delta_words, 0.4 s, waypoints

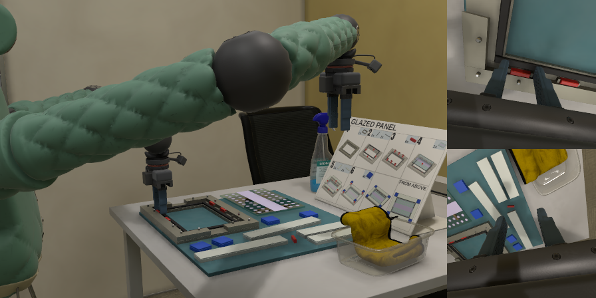R 268 164 1189, 0 100 0, 29 0 -96, 46. L -201 437 1460, 0 100 0, 45 0 -90, 38. Camera 476, -1 18 98, 100 3 0

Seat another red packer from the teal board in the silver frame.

R right 50 down 74 away 43 tipaway 0 L right 12 up 41 away 21 ccw 11 close 20
